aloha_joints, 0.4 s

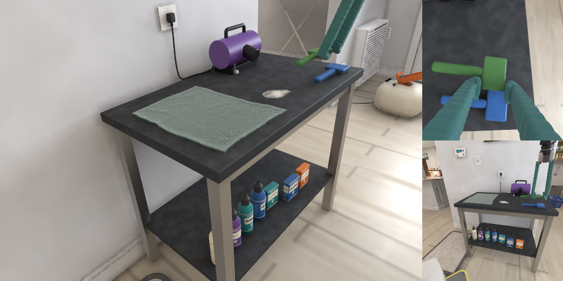R joints -3 21 94 11 46 -42, 975 108 876, 33 16 -93, 61 -79 8, 54. Torso joints 158. Camera -186 582 1202, 86 1 -51, -3 -100 -7
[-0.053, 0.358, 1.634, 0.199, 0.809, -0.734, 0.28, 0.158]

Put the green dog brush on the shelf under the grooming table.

[-0.069, 0.239, 1.807, 0.143, 0.761, -0.714, 0.22, 0.158]
